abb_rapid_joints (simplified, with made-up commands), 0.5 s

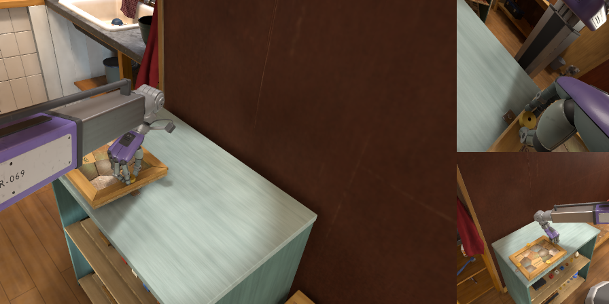R joints -43 77 235 9 -113 -165, 470 409 51, 0 0 -100, -87 -49 0, 24, tips 15 25 122, 24 64 123, 6 63 123, -9 32 78, -18 32 70. Torso joints 696. Base. Camera 274 -362 719, 46 67 -58, 86 -50 10
MoveAbsJ [-43.0,76.8,235.2,9.1,-112.7,-165.3], v10, fine, tool0;
g_MoveTo 23.6;
Set_thumb [14.9,25.1,122.1];
Set_index [24.0,64.0,123.1];
Set_middle [6.5,63.3,123.3];
Set_ring [-8.8,31.9,78.4];
Set_little [-17.9,32.3,70.0];
Set_torso [695.9];
Set_base [0.0,0.0,0.0];

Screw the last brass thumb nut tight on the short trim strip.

MoveAbsJ [-34.3,75.3,165.9,35.0,-88.4,-112.7], v600, fine, tool0;
g_MoveTo 6.1;
Set_thumb [16.3,39.5,118.9];
Set_index [22.5,56.4,121.9];
Set_middle [5.7,56.2,120.3];
Set_ring [-8.8,30.9,74.4];
Set_little [-16.9,31.3,66.0];
Set_base [0.1,0.0,0.0];
